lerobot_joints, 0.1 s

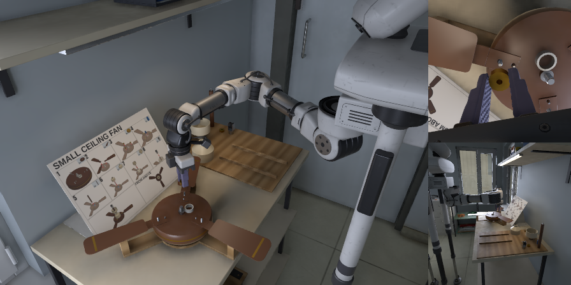R joints 29 96 -87 112 -84 90 -157, 646 212 937, 0 0 -100, -87 49 0, 22. Torso joints 636. Base. Camera 102 836 1624, 46 -69 -55, -84 -54 -2
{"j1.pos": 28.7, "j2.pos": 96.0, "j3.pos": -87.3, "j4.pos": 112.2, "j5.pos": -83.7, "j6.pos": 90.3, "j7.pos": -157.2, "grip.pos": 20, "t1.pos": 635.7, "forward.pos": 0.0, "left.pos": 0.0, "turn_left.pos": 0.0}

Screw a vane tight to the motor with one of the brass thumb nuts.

{"j1.pos": 28.7, "j2.pos": 95.4, "j3.pos": -88.3, "j4.pos": 112.3, "j5.pos": -84.6, "j6.pos": 89.6, "j7.pos": -157.0, "grip.pos": 0, "t1.pos": 635.6, "forward.pos": 0.0, "left.pos": 0.0, "turn_left.pos": 0.0}
